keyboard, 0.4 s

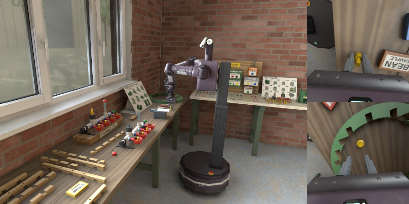R 202 571 2530, 0 100 0, -82 0 57, 34. L 201 674 2191, 0 100 0, -94 0 33, 20. Base. Camera 692, 1 27 96, 100 -2 0

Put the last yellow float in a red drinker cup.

R> a8 f21 s3 L> a8 r41 s17 x20
